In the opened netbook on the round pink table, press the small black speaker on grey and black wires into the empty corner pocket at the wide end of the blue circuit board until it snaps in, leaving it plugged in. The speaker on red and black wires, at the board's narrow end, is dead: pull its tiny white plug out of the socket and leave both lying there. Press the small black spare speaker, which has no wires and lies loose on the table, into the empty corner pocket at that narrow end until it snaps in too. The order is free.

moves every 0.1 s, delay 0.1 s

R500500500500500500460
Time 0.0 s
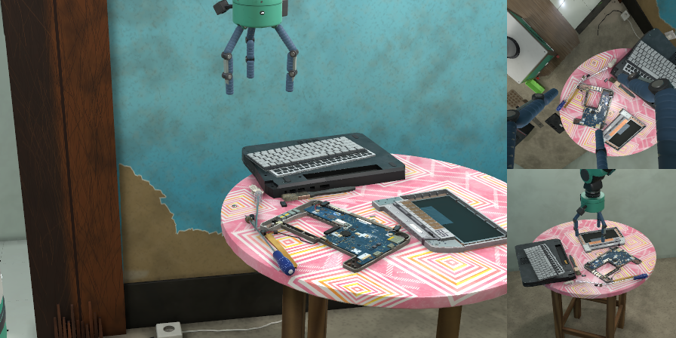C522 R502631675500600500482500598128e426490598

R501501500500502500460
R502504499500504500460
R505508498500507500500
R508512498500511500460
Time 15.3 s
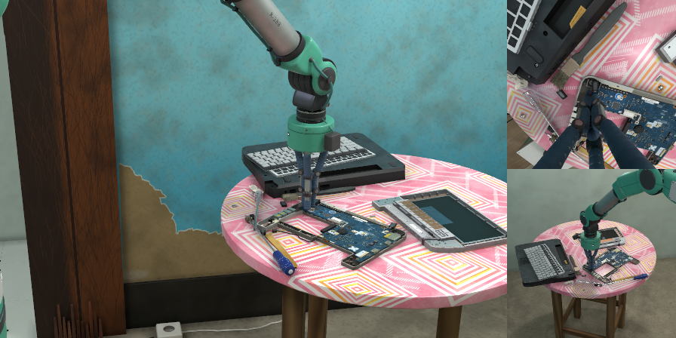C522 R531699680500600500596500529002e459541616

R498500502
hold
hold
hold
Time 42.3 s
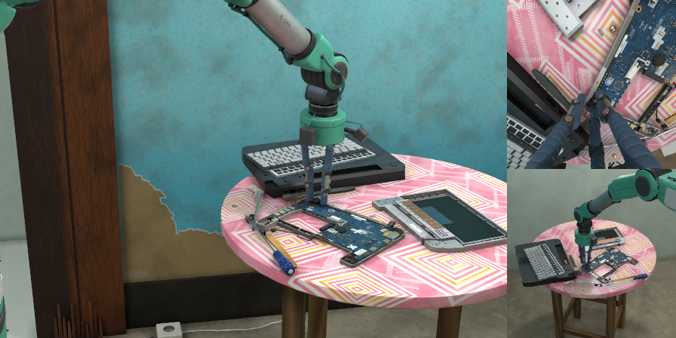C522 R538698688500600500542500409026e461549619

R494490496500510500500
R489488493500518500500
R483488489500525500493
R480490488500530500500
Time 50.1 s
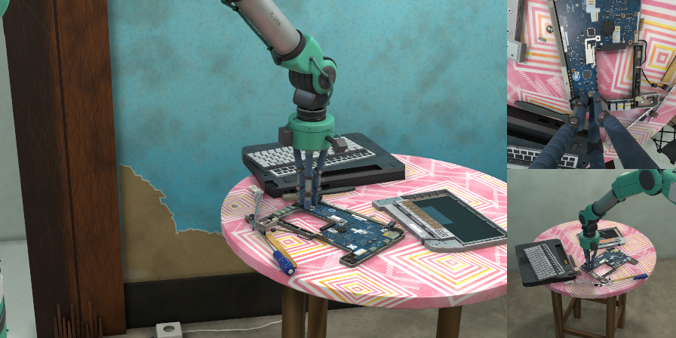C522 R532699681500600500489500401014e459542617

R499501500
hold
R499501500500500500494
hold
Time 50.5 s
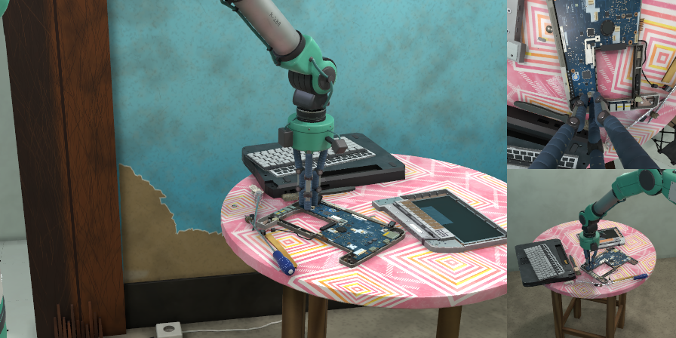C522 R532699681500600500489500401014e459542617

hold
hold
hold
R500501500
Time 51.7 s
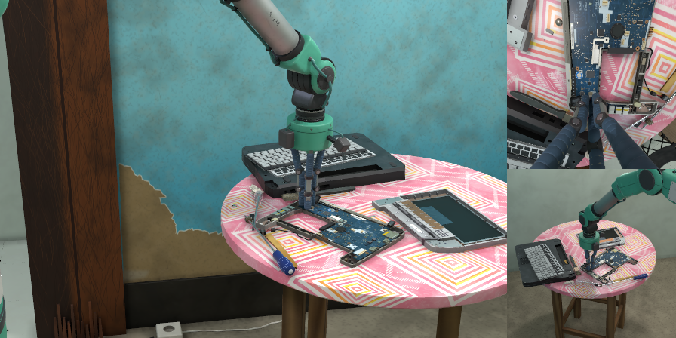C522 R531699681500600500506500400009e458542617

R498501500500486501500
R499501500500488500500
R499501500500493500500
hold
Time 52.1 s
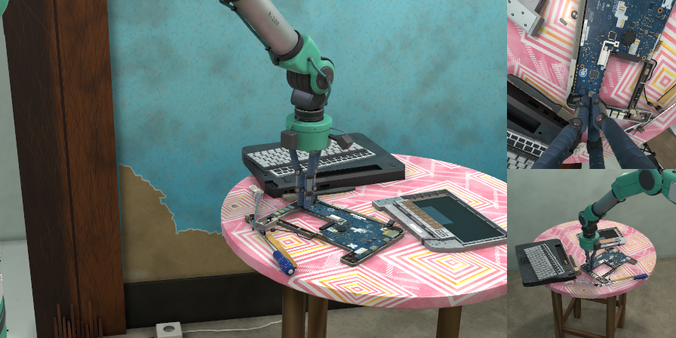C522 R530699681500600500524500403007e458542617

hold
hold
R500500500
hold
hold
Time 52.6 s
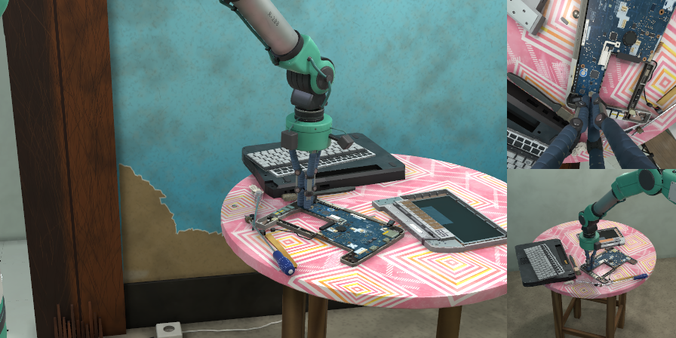C522 R530699681500600500524500403007e458542617

hold
hold
R500498500
R500496500500501500507
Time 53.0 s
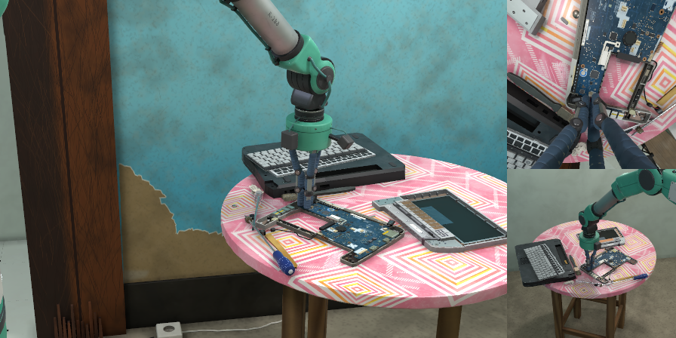C522 R530699681500600500524500403007e458542617

R500492501500506500500
R499489503500511500500
R498489505500516500500
R498491505500520499500
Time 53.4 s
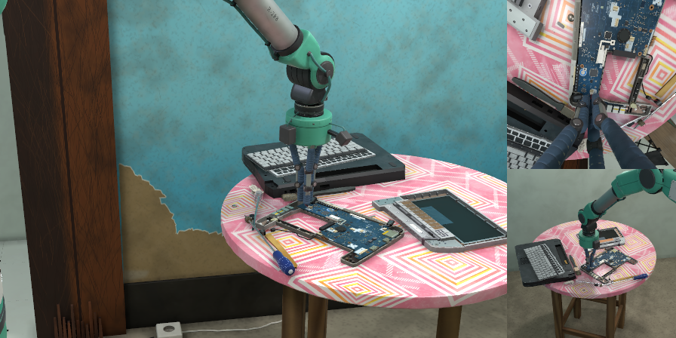C522 R530696682500600500513500401010e458540617

R499493504500518499500
R499495503500512500500
R499498501500506501500
hold
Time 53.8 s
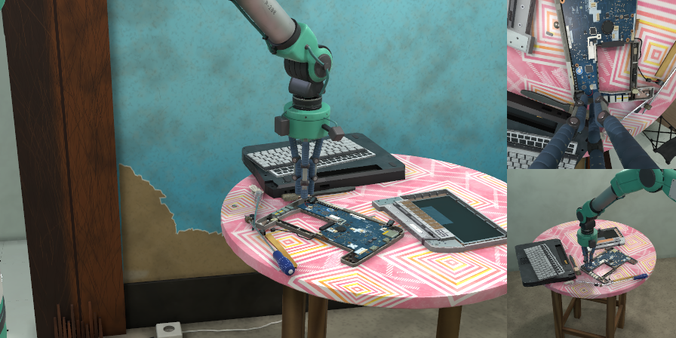C522 R530693683500600500491500400014e456538617

R500500500
hold
hold
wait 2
R501500499500505499504
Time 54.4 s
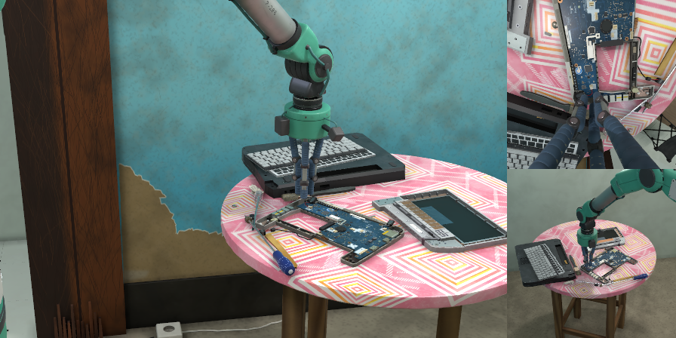C522 R529693683500600500490500400014e456538617

R501501498500512499500
R502501497500521500500
R503502496500528500500
R504502495501532500500
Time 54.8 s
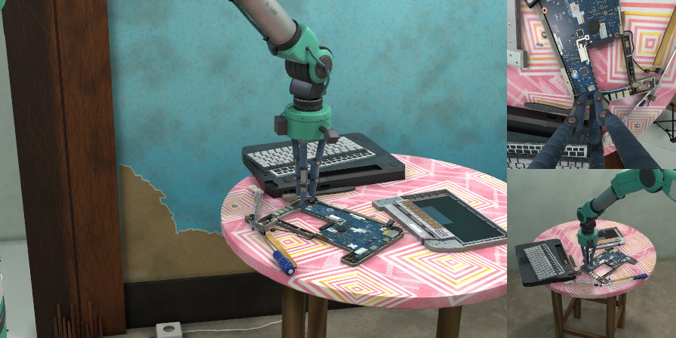C522 R530694683500600500468500405018e457538617

R503502495501533500500
R504502495500534500500
R503503495500534500500
R503502495500534500500
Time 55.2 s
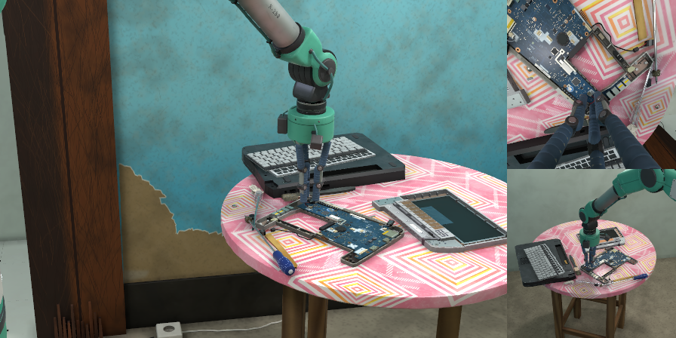C522 R532695681500600500427500431018e458539616

R503502495500533500500
R504503497500531500500
R503505496500529500500
R502505497500521500500
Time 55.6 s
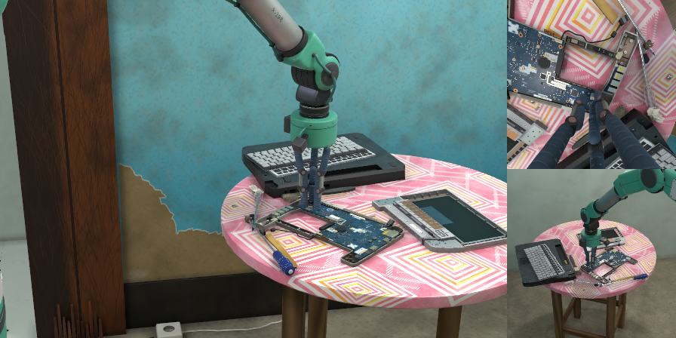C522 R534697679500600500404500473018e459540615

R501507498501512500500
R501506500501505500500
R500504500
hold
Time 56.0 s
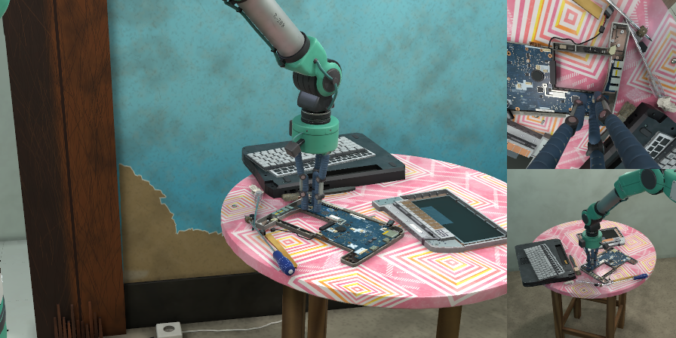C522 R534699678500600501401500489018e460542615

hold
hold
R500501499500500497500
R499501499500500495491
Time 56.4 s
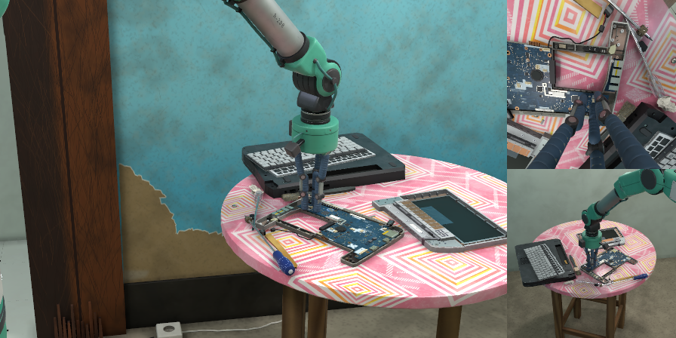C522 R534699678501600501401501489018e460542615

hold
hold
hold
hold
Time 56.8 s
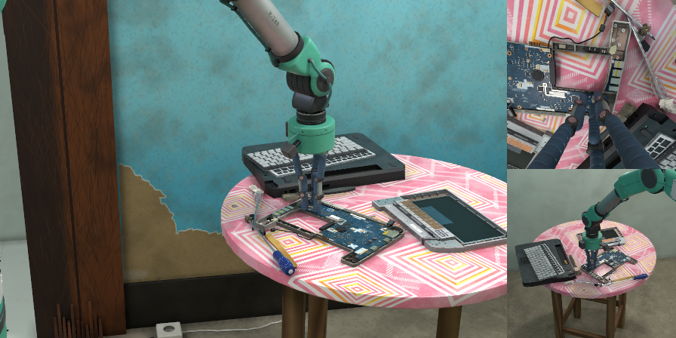C522 R534699678505600501401505489013e458540615

hold
R500500500
hold
hold
R500500500500503500500
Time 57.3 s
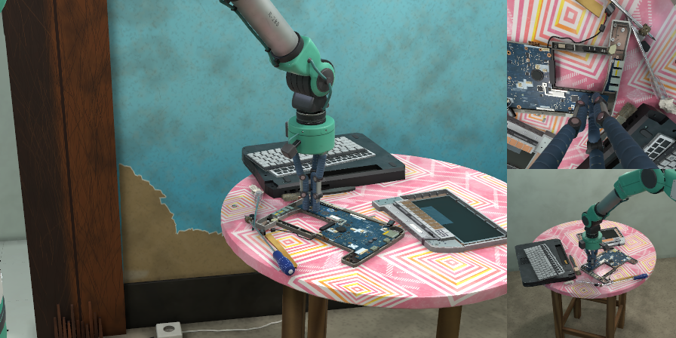C522 R534699678505600501401505488011e458540615

R500500500500506500500
R499500500500508500500
R499500500500508500500
R499500500501507500500
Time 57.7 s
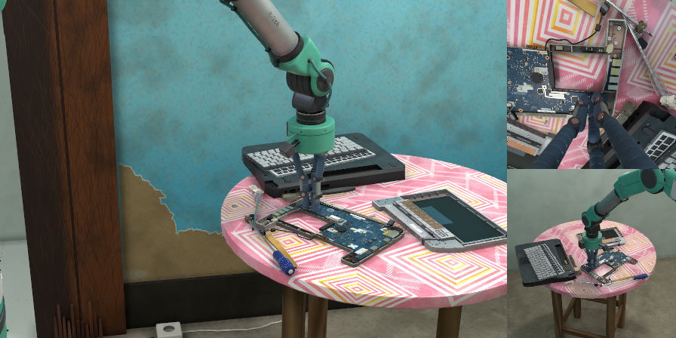C522 R534699678505600501400505495011e458540615

R500500500501506500500
R500500500500504500500
R500500501500502500506
hold
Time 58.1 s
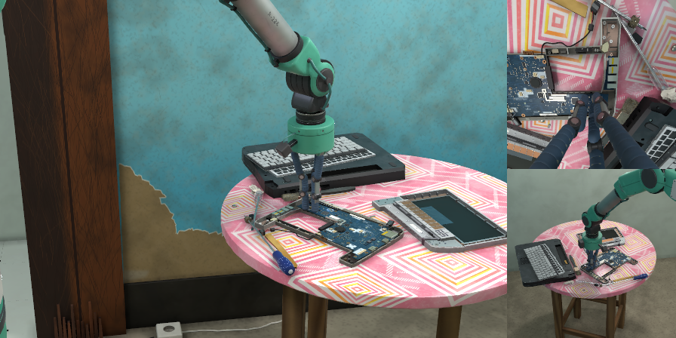C522 R534699678505600501400505503012e458540615

hold
hold
hold
hold
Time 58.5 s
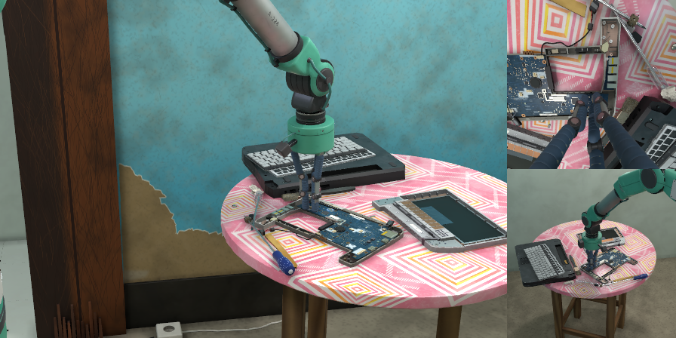C522 R534699678505600501400505504012e458540615

R499500500500500500510
R499500500500500500504
R500500500
R500497500
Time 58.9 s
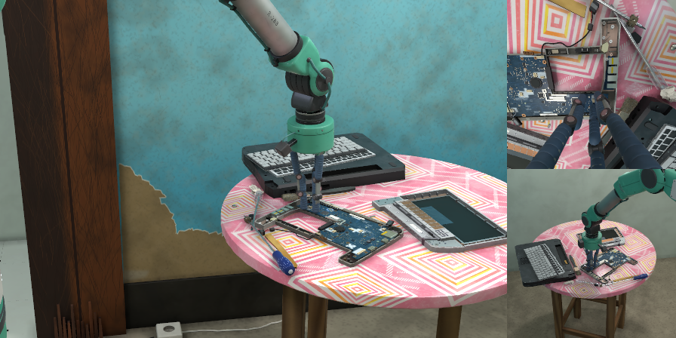C522 R533699678505600501400505504021e458540615

R501492504
R504487510500499501510
R508486519500498502507
R510488526500498503500
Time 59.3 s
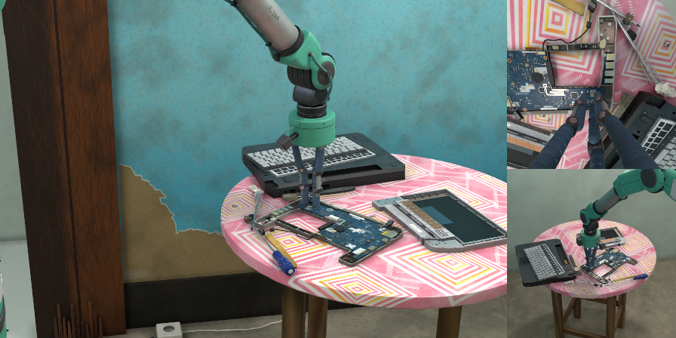C522 R534696680504600501400504503016e458539616

R510489527499498502500
R508492520500498502500
R504496511
R502498505
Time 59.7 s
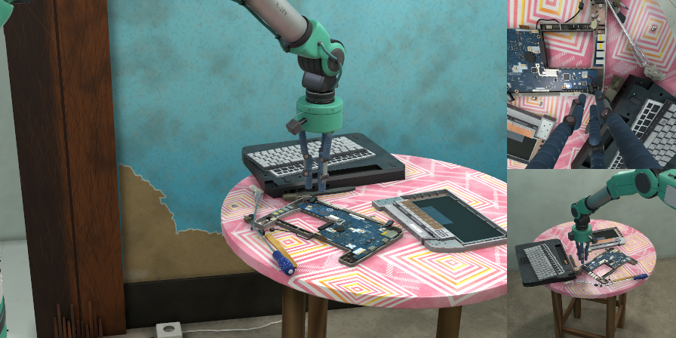C522 R538692691500600500400500500023e459545620

hold
hold
hold
hold
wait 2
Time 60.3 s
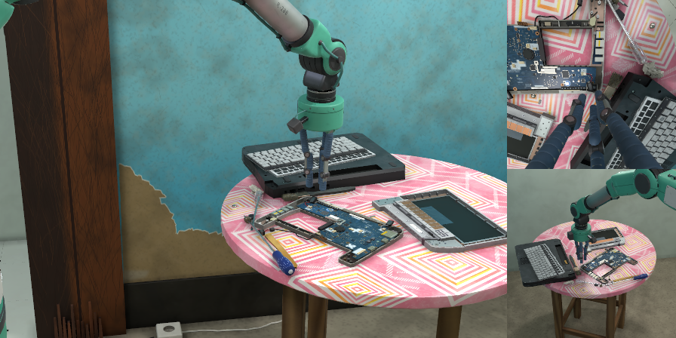C522 R538692692500600501400500500023e459546620

R498504497499499500500
R496510494
R495515494500499500500
R496515495500499500500
R498511497
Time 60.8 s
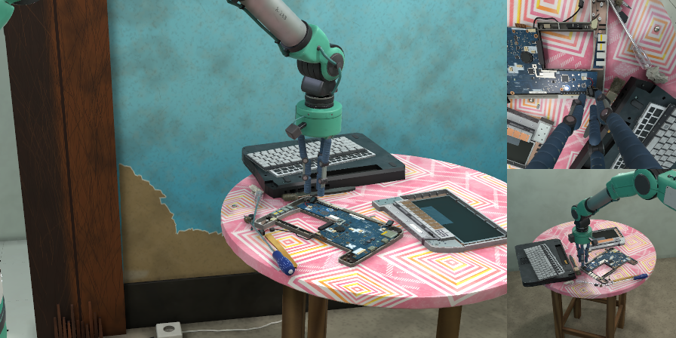C522 R537695690500600500400500499023e460547620

R499506499
hold
hold
R500499500500500500488
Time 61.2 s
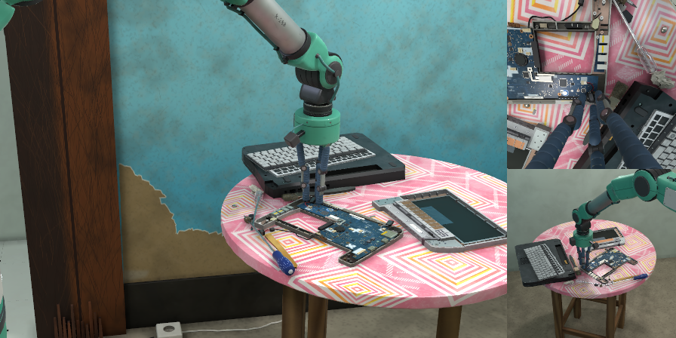C522 R536699689500600500400500498023e460548621

hold
hold
hold
hold
hold
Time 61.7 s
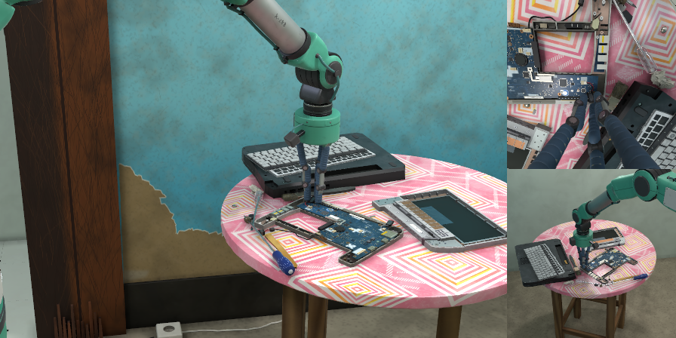C522 R536699689500600500400500498016e460548621

R500500500
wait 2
R500498500
R500497501
R500497502500502500500
R499498503500504500500
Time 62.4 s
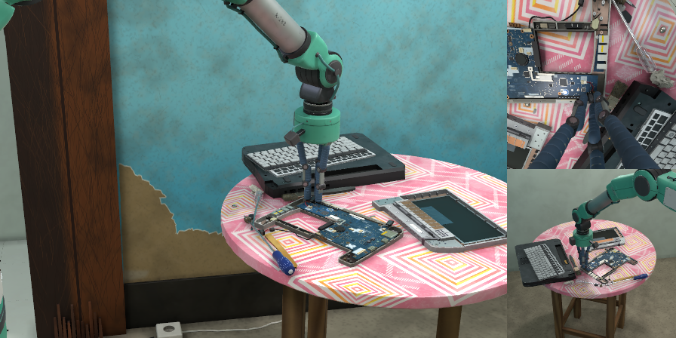C522 R536698689500600500400500499016e460548621

R498499504500504500500
R498499504500503500500
R499500503500502500500
hold
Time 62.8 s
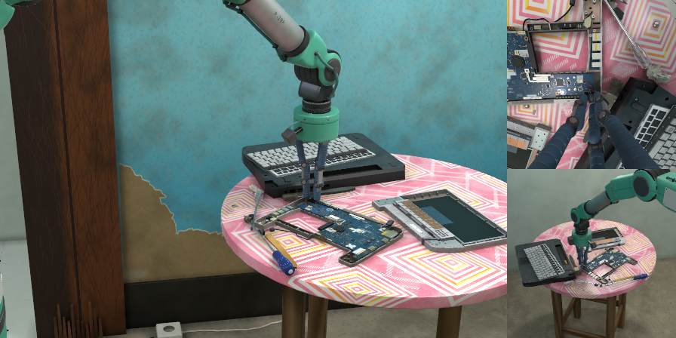C522 R535698691500600500400500503016e459548621

hold
hold
R500500500500503500500
R500501500500506500500
R499502500500506500500
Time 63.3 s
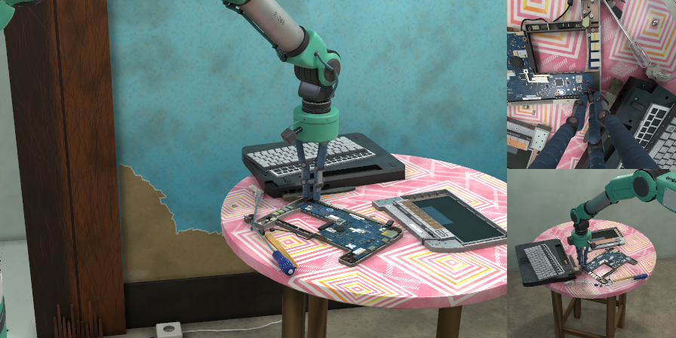C522 R535698691500600500400500505016e459548621

R499502499500504500500
hold
hold
R500500500
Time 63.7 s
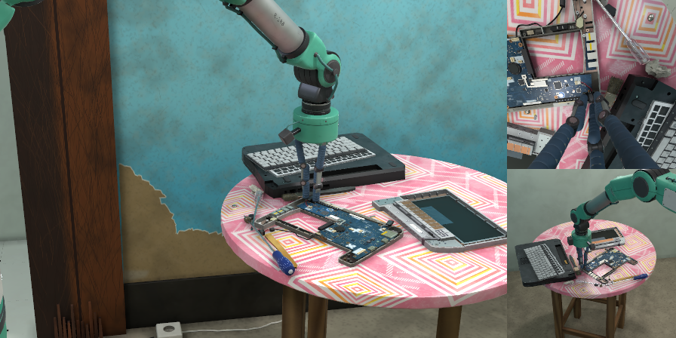C522 R535699691500600500401500512016e459549622

hold
R500500500500500500510
R500500500500500500505
hold
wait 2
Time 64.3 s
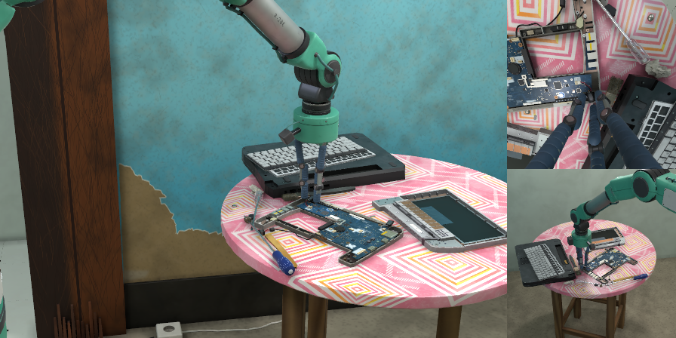C522 R535699691500600499401500512023e459549622

R500497500
R500494500500498500500
R499492499500492500500
R498492497500484500494
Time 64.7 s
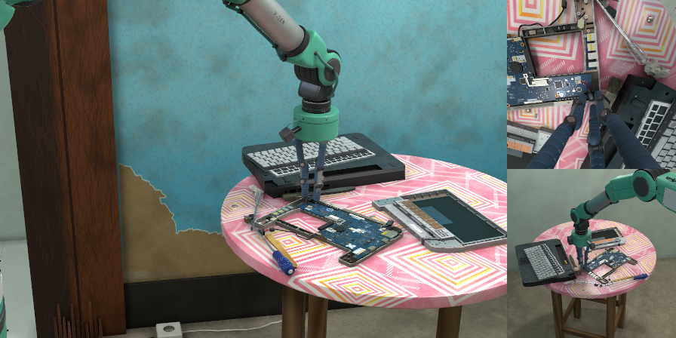C522 R535697691500600499400500510021e459548621

R496493496500475500500
R495495495500468500500
R495497494500465500500
R495497494500465500500
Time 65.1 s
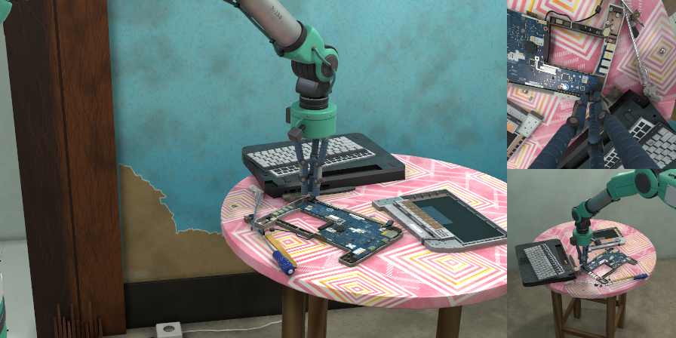C522 R533695689500600500404500471015e458544620

R495497494500465500500
R494498494499465500500
R495498494499464501500
R495497495500464501500
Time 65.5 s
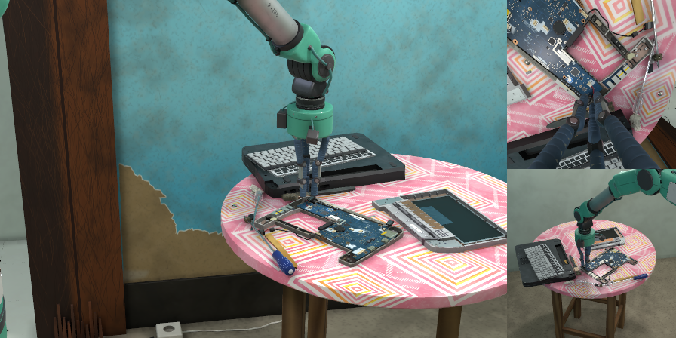C522 R531694686501600500432500427015e457541619

R495497495500466500500
R495497495500469500500
R496498496500475500500
R498499497500484500500
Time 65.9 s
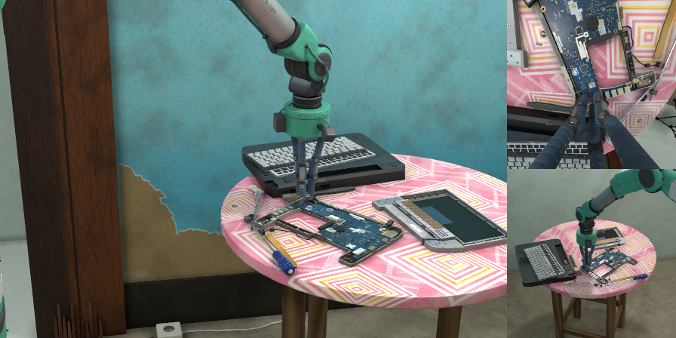C522 R529693684500600500474500404015e456538618

R498499498500492500500
hold
hold
R500500500
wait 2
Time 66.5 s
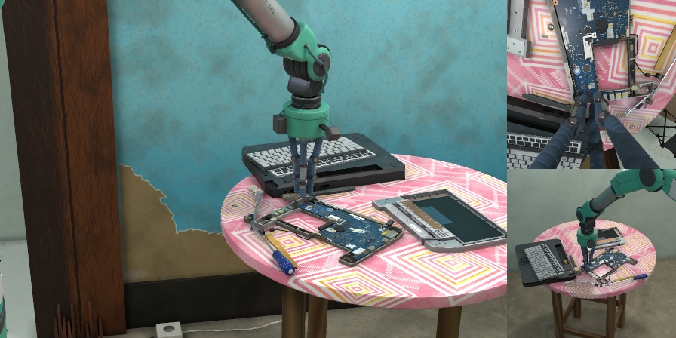C522 R529693684500600500484500401015e456537617

hold
R502504498
R503509496
R503514495
R503515496
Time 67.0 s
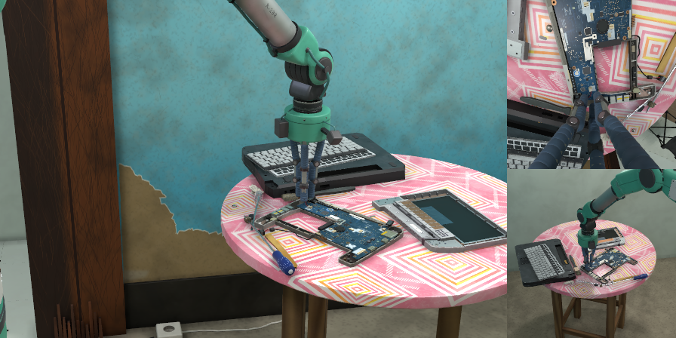C522 R530695683500600500484500401015e457539617

R502510497
R501505499
R500501500
hold
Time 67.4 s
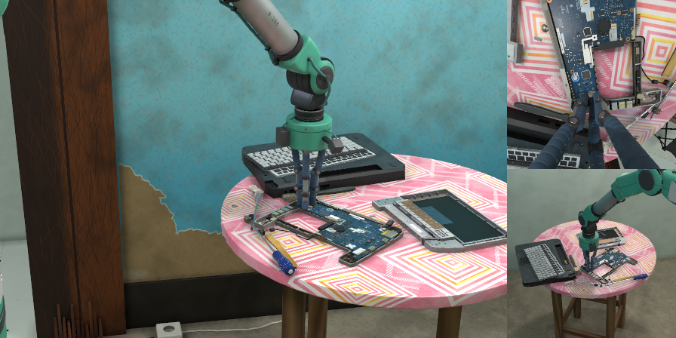C522 R531699682500600500484500401015e458542617

hold
R500501499501500499493
R500500499502500498500
R499500499502500498500
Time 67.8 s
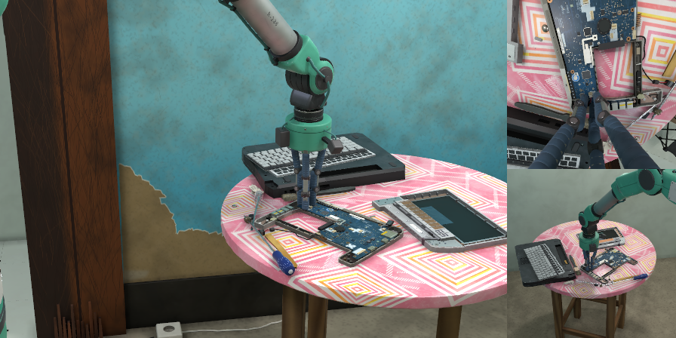C522 R531699682501600501484501401015e458542617

hold
hold
R500500500
hold
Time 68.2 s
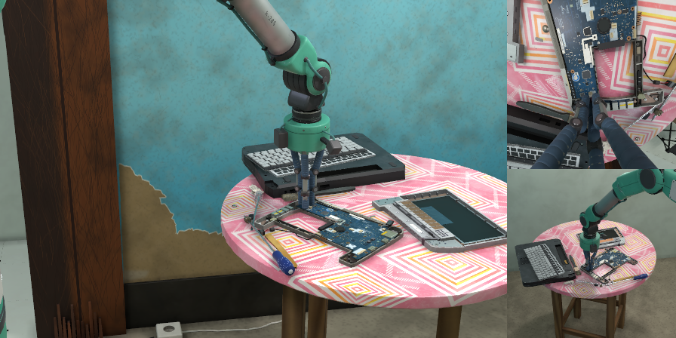C522 R530699682503600503484503401008e457540617

R500501500500500500497
hold
R500500500
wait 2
R500498500500500500505
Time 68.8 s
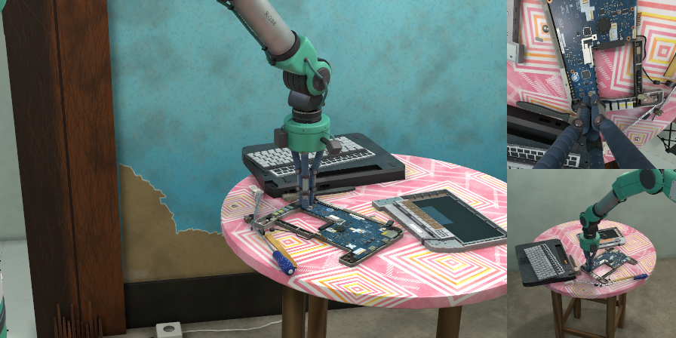C522 R531699682503600502484503401002e457540617

R500496500500498500510
R502496498499488500500
R503497496499478499500
R504498495499471498500
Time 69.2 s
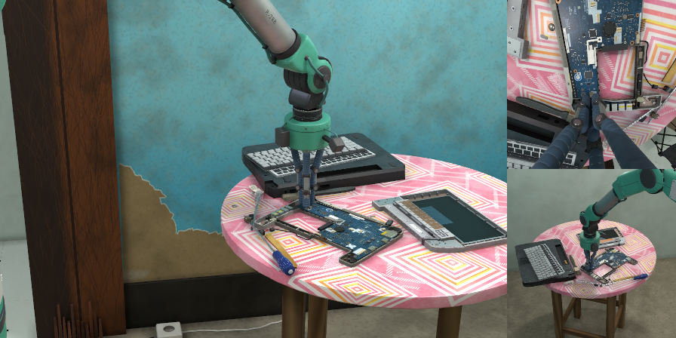C522 R531698681502600502495502400013e457540616

R504498495498468498500
R505499495497467499500
R504500495498469499500
R502500497499481499500
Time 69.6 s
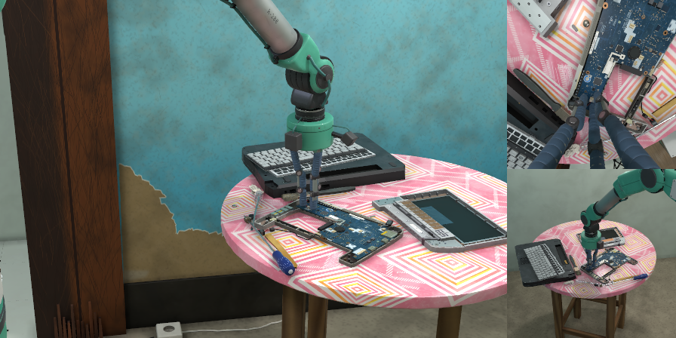C522 R533698679504600501541499409016e458539616

R501500499
R500502501
R500502500500500500500
R500502500
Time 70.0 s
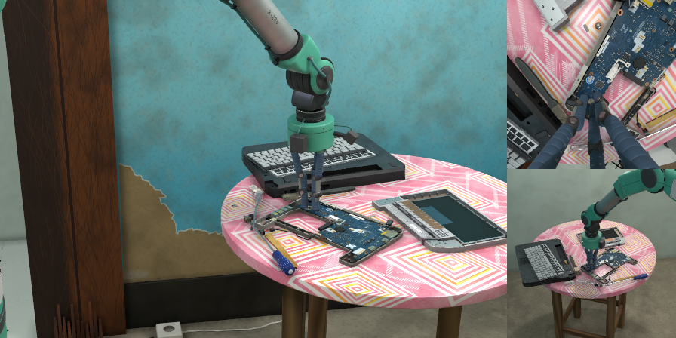C522 R533699679504600501551498414016e458540615

R500502500
hold
hold
R500502499
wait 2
R500500500
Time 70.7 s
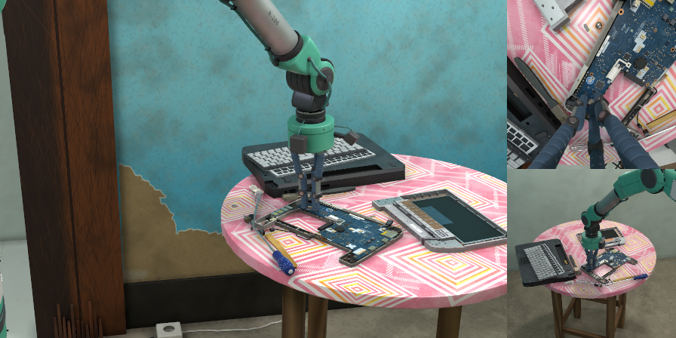C522 R534699679504600501551499414016e458540616

R500498499
R499498499
R498499499500499500500
hold
R500502500
